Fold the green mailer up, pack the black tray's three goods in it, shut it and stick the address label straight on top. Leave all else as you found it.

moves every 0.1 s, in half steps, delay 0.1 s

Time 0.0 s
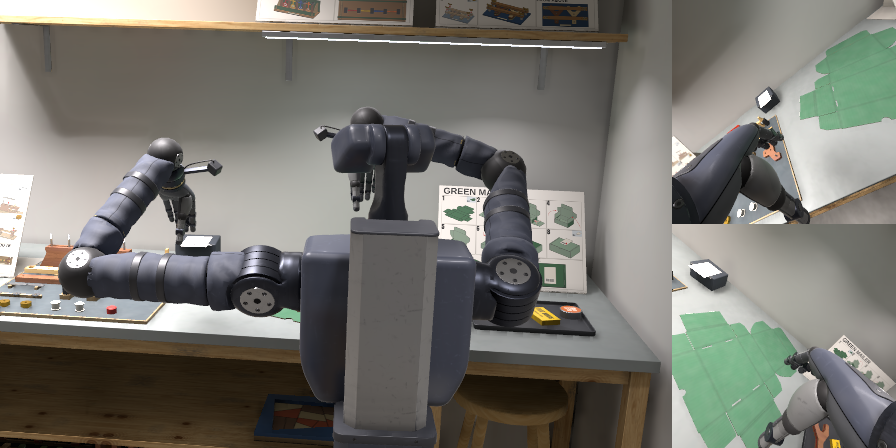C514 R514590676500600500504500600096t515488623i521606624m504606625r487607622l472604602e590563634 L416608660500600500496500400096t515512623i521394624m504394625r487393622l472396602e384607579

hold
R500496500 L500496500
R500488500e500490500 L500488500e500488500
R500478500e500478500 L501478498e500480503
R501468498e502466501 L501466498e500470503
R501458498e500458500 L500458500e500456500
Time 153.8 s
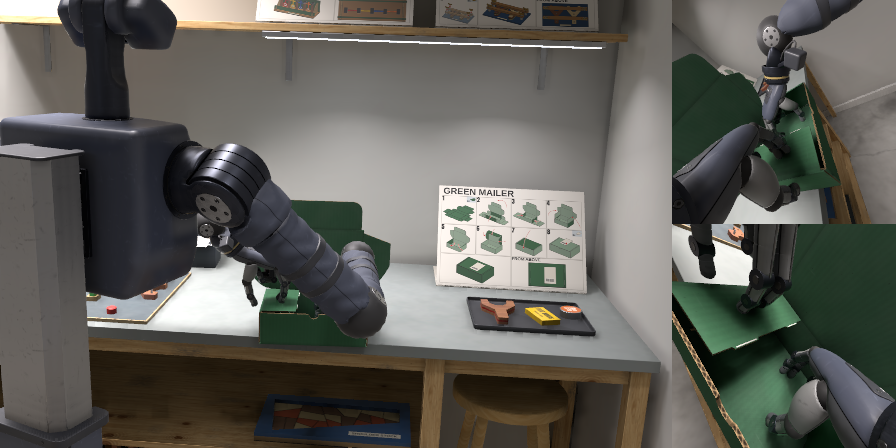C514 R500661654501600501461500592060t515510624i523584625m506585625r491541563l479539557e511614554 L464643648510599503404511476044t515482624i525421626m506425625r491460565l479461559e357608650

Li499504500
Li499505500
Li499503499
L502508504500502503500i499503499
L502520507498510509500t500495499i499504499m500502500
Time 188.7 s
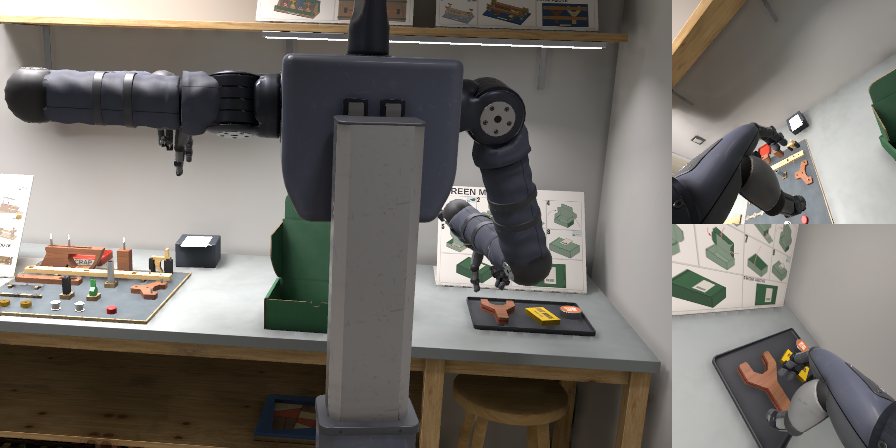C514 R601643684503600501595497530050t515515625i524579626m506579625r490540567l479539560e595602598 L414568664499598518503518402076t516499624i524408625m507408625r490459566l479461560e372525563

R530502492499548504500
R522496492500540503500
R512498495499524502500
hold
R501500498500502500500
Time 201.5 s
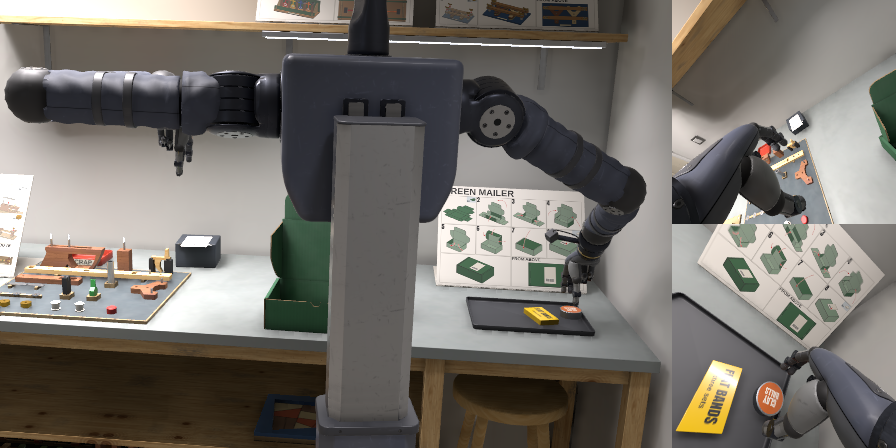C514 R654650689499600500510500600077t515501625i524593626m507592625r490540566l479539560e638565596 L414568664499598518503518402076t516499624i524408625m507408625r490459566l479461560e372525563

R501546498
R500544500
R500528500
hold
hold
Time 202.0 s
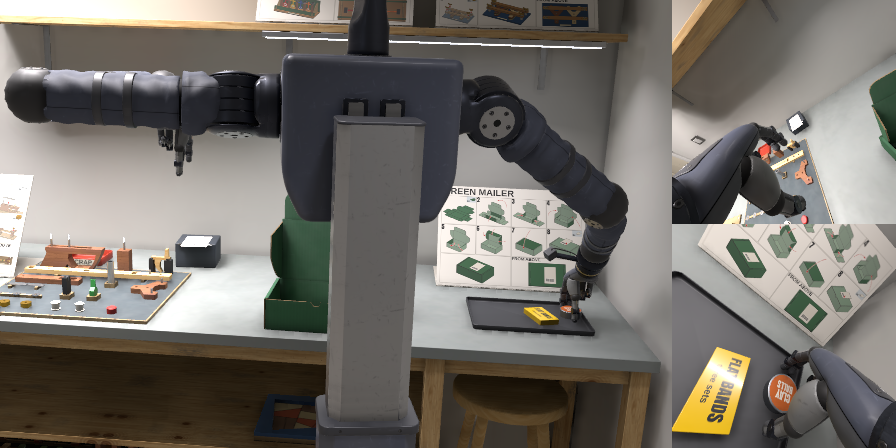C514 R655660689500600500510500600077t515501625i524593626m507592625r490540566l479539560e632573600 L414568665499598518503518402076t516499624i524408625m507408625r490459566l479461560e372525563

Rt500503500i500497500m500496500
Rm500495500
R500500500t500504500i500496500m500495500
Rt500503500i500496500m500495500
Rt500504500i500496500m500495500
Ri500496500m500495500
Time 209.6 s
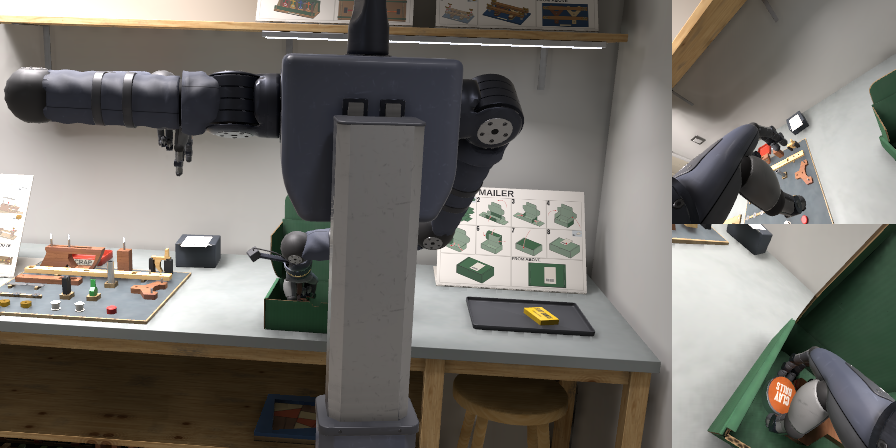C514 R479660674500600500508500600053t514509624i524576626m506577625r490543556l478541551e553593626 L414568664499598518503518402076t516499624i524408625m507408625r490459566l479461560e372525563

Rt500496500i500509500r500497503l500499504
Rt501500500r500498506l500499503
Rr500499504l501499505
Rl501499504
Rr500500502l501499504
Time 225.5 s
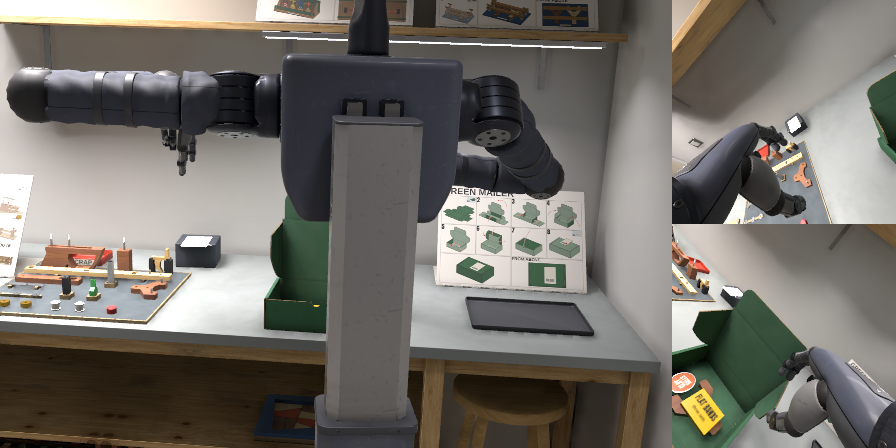C514 R521601672495597522477478595052t515513624i524580625m506581625r490540566l479539559e611566634 L416568667500598518500518402076t516499624i524408625m507408625r490459566l479461560e372525567

R504500501 B500500463
B500500457
B500500450
B500500445
B500500440
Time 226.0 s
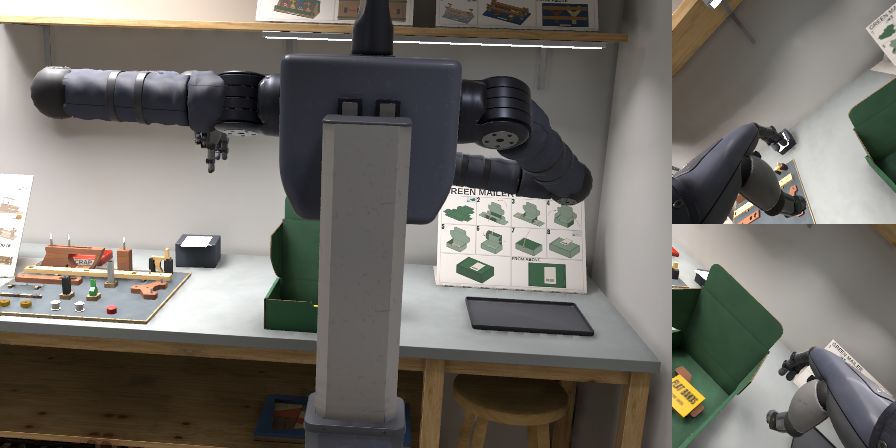C514 R539601669498597522491478597052t515513624i524580625m506581625r490540566l479539559e622565618 L434568680502598517486518403076t516499624i524408625m507408625r490459566l479461560e375525587

L503498500 B500500435
B500500431
B500500427
R501500498 B500500424
L501500498 B500500420
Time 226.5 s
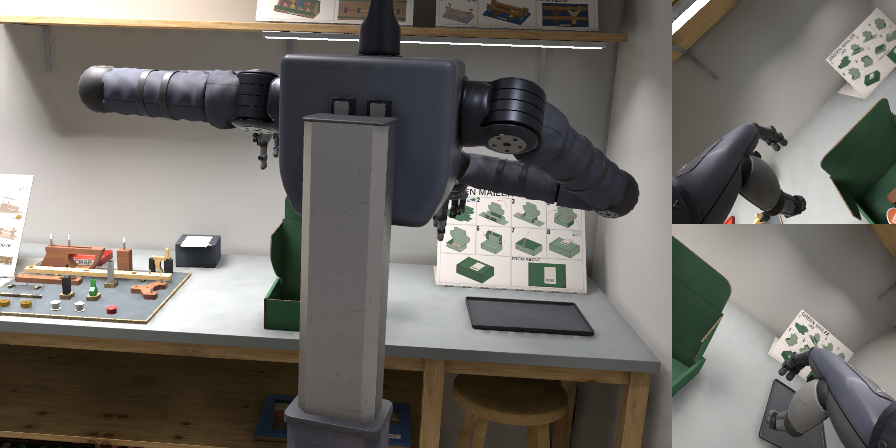C514 R566601659503598522515478596052t515513624i524580625m506581625r490540566l479539559e634565589 L467568695506598516462517409076t516499624i524408625m507408625r490459566l479461560e387525620

B500500418
B500500416
B500500415
B500500414
B500500414
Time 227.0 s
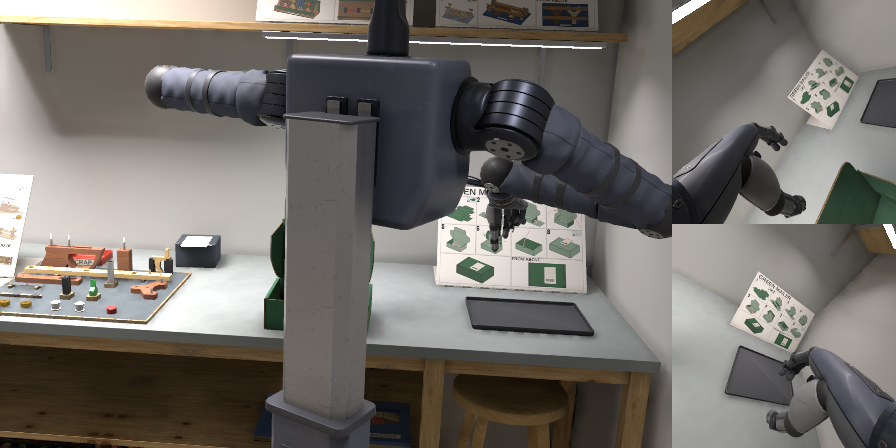C514 R594601638510598520544478587052t515513624i524580625m506581625r490540566l479539559e638565550 L511568702511598514437517425076t516499624i524408625m507408625r490459566l479461560e412525655

B500500415
B500500416
B500500417
B500500419
B500500423
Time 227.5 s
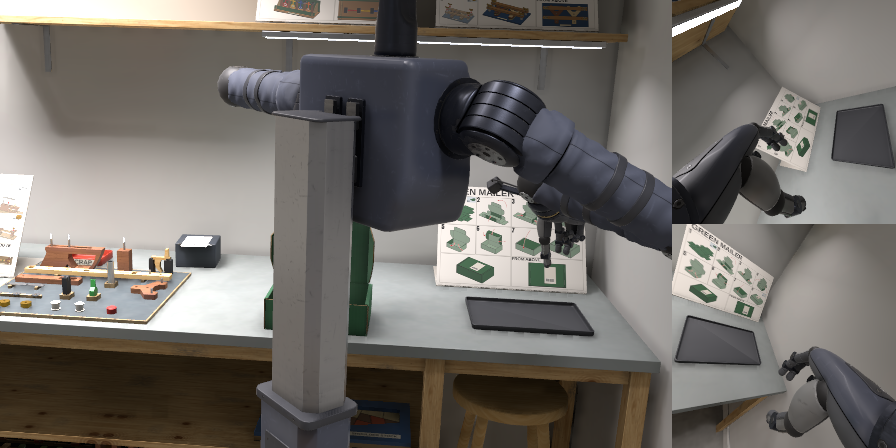C514 R616601608515598516569478569052t515513624i524580625m506581625r490540566l479539559e630565511 L557568695515598509416517448076t516499624i524408625m507408625r490459566l479461560e448525681

B500500426
B500500430
B500500434
B500500439
B500500444
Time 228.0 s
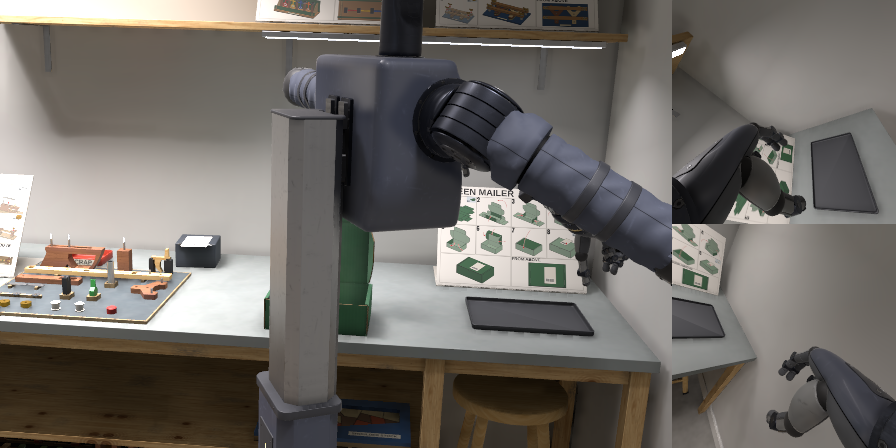C514 R626601578519597511585478548052t515513624i524580625m506581625r490540566l479539559e613565481 L592568677517598505405517473076t516499624i524408625m507408625r490459566l479461560e484525693

B500500450
L499500502 B500500456
R499498502 B500500462
B500500468
B500500475
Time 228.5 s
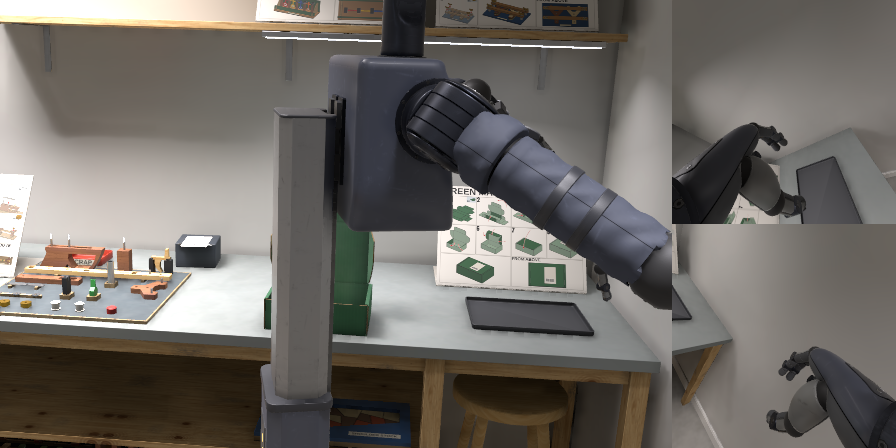C514 R628601557521597508592478532052t515513624i524580625m506581625r490540566l479539559e598565464 L613568661517598502402518490076t516499624i524408625m507408625r490459566l479461560e509525696

L499500502 B500500482
B500500489
R500500503 L497500503 B499500495
B494500499
B485500500
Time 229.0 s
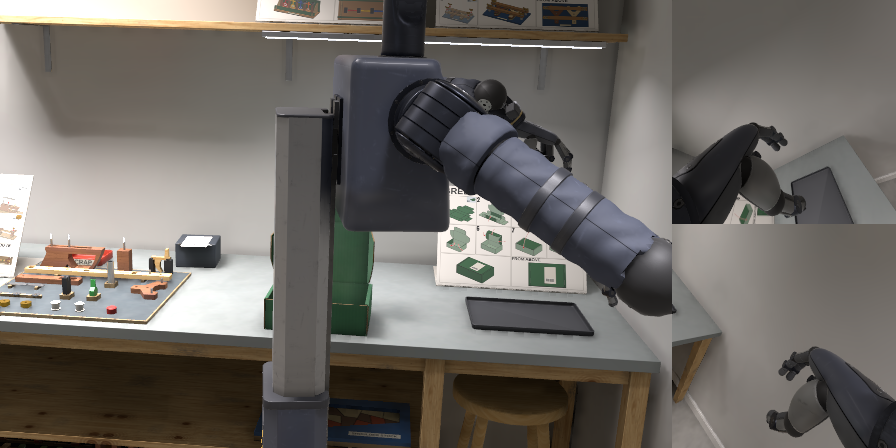C514 R628601550521597506594478526052t515513624i524580625m506581625r490540566l479539559e592566459 L619568655517598501402518497076t516499624i524408625m507408625r490459566l479461560e517525696

B473500500
B462500499
L487494497 B453500499
B446500499
B440500499
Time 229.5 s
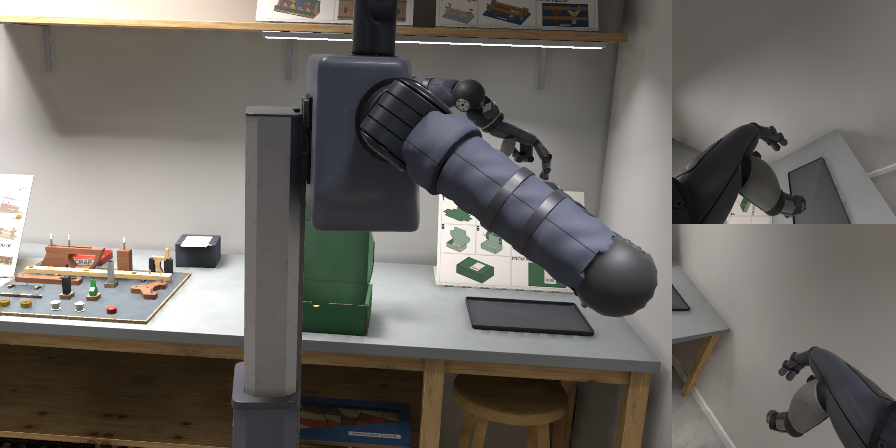C514 R612601549521598506594478526052t515513624i524580625m506581625r490540566l479539559e576566458 L604568654517599501402517497076t516499624i524408625m507408625r490459566l479461560e502525695

B435500498
B433500498
B433500498
B435500498
B438500499
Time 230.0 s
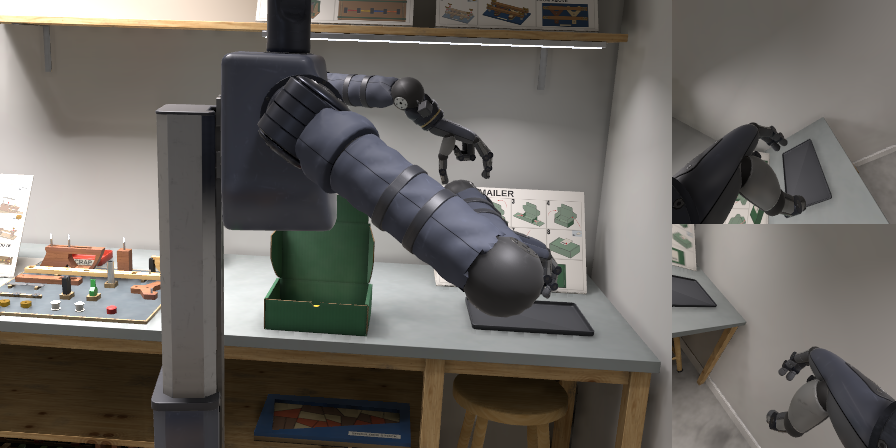C514 R577601546521597506594478526052t515513624i524580625m506581625r490540566l479539559e542566455 L569568650518598501402518497076t516499624i524408625m507408625r490459566l479461560e468525692

B444500499
B452500499
B461500499
B470500499
B481500499
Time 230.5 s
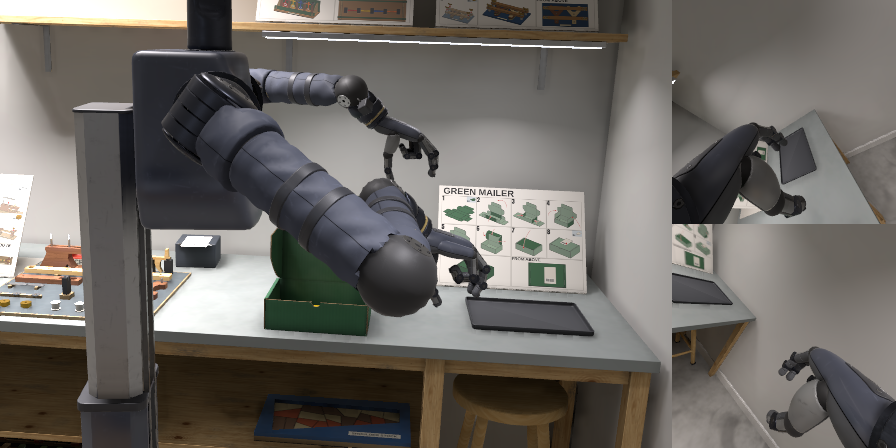C514 R548601543522597506594477525052t515513624i524580625m506581625r490540566l479539559e513566453 L540568648518598501402518498076t516499624i524408625m507408625r490459566l479461560e440525690

B492500500
B499500505
B501500513
B501500523
L496498502 B500500532
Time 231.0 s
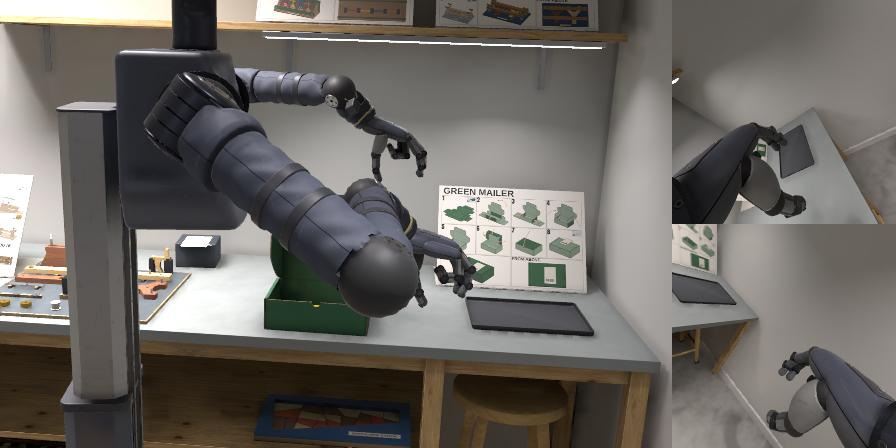C514 R545601544521597506594478526052t515513624i524580625m506581625r490540566l479539559e509566453 L535568649517598501402517496076t516499624i524408625m507408625r490459566l479461560e433525690

B500500540
R495498503 L493498502 B500500547
B500500554
L502502501 B500500561
B500500567
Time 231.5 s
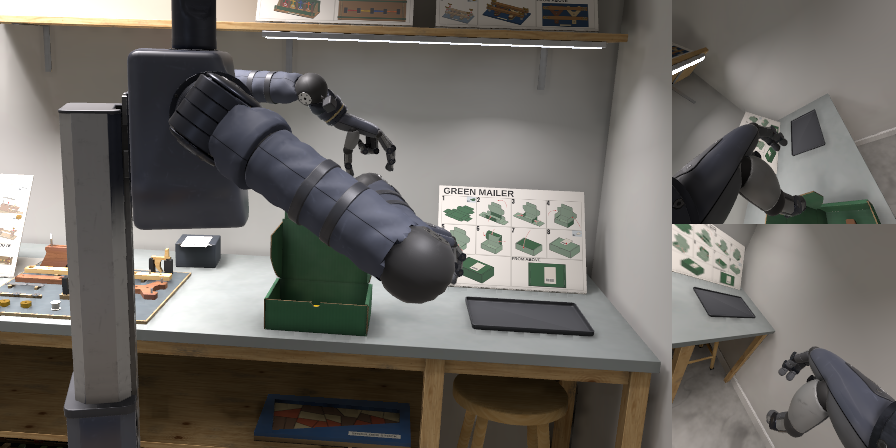C514 R544601563520597510589478541052t515513624i524580625m506581625r490540566l479539559e523566467 L518568665517598504403518481076t516499624i524408625m507408625r490459566l479461560e411525689

B500500572
B500500576
B500500579
B500500582
R500500500500498500500 L500500500 B500500583
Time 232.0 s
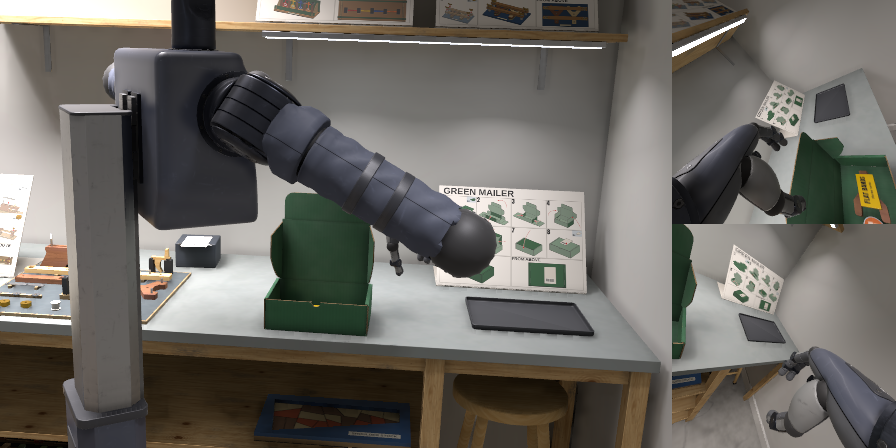C514 R536601593517597515574478563052t515513624i524580625m506581625r490540566l479539559e542566496 L484568685516598508412518456076t516499624i524408625m507408625r490459566l479461560e375525680

B500500583
B500500582
B500500581
B500500578
B500500575
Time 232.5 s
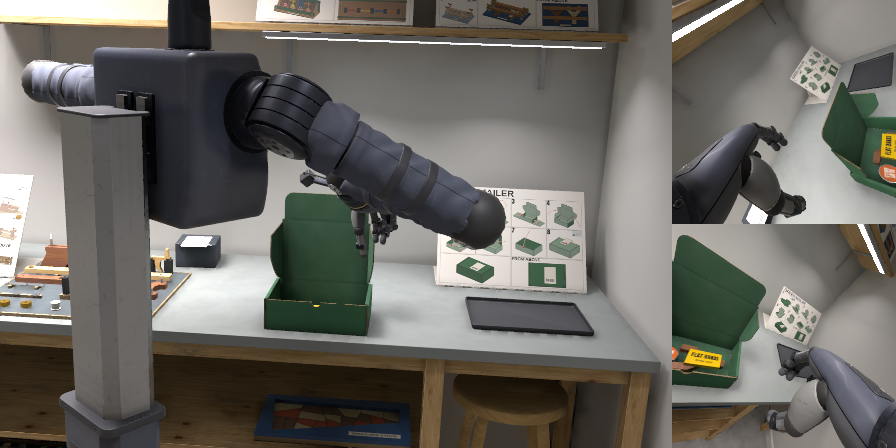C514 R518601624511598519551478583052t515513624i524580625m506581625r490540566l479539559e554566533 L440568696512598512430518431076t516499624i524408625m507408625r490459566l479461560e338525657

B500500570
B500500564
B500500557
B500500550
L503498500 B500500543
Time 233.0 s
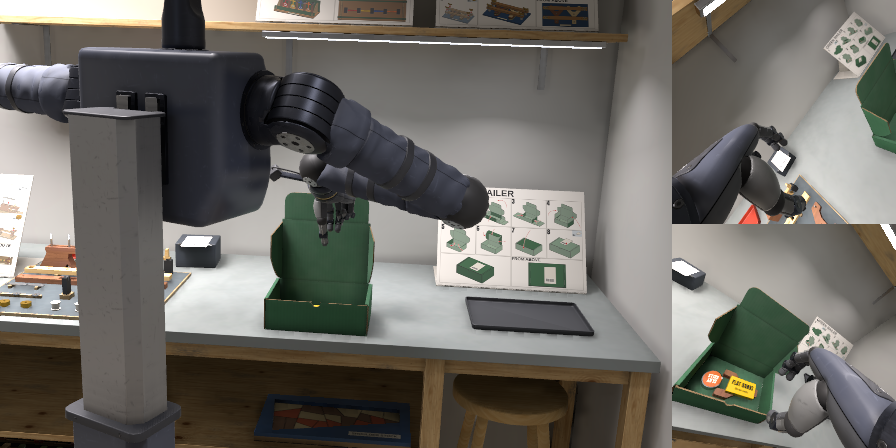C514 R496601645506598521528478593052t515513624i524580625m506581625r490540566l479539559e554566565 L403568694509598515449518416076t516499624i524408625m507408625r490459566l479461560e314525631

R503500500 B500500535
L503500500 B500500527
L503500500 B500500517
R504500498500502500500 L506500499 B500500508
hold
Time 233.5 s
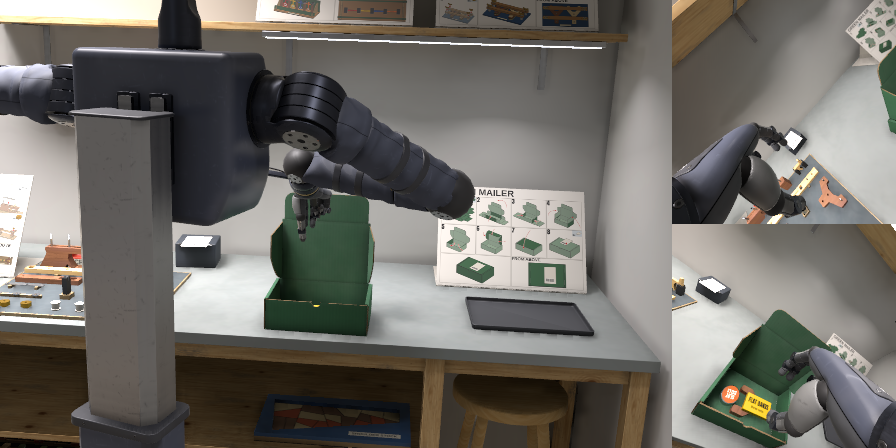C514 R485601652504598522517478596052t515513624i524580625m506581625r490540566l479539559e551566581 L386568690507598516460518410076t516499624i524408625m507408625r490459566l479461560e305525617

R501500498
hold
hold
hold
R500502500 L500502500
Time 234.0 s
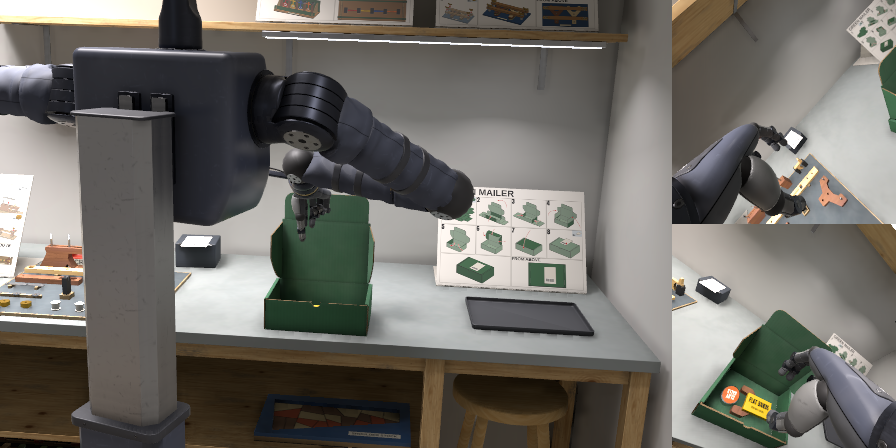C514 R485601652504598522517478596052t515513624i524580625m506581625r490540566l479539559e551566581 L387568690507598516460518410076t516499624i524408625m507408625r490459566l479461560e305525617

R500510500e500510500 L500510500e500510500
R501524498e500524500 L500524500e500524500
R500538500e500538500 L500538500e500538500
R500548500e500546497 L500548500e500542500
R500552500e500548497 L500552500e500542500
